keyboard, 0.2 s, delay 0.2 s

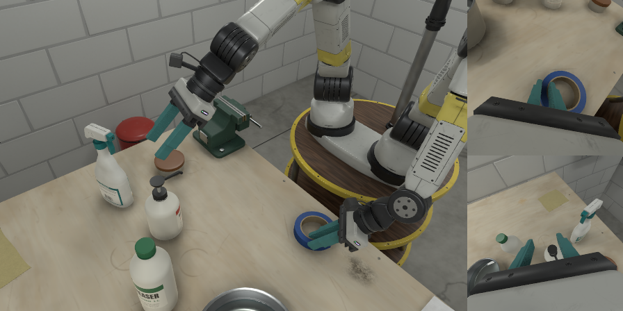R -161 485 574, -63 71 -31, -45 -1 89, 56. L 216 760 516, -62 77 16, 25 0 97, 17. Camera 791, 1 67 74, 100 -1 0

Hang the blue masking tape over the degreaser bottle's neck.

L> a15 r36 s8 q4 x17
